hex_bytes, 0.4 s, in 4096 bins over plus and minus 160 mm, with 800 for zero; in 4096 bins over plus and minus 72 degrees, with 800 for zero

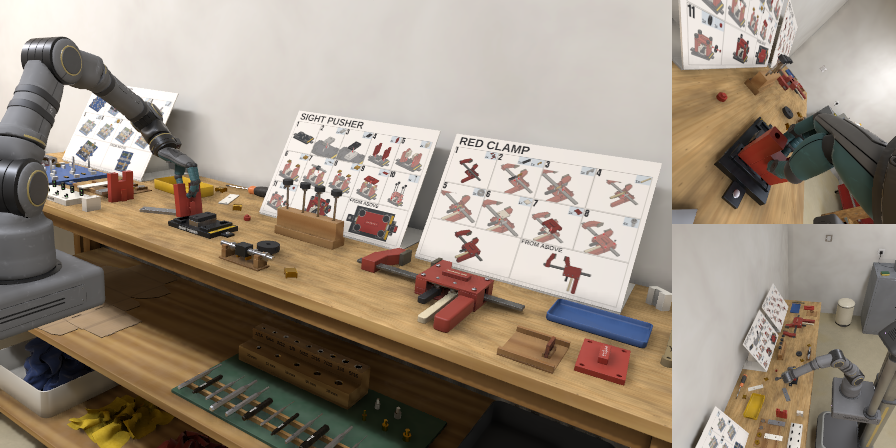R -332 346 1343, 14 98 -16, 80 -21 -55, 11, tips 13 27 104, 20 51 105, 6 51 105. Base. Camera 422, 2 28 96, 100 -7 0

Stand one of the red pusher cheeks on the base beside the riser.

81F7E68138097FF7FFFFF800800800800800800800800800800800800
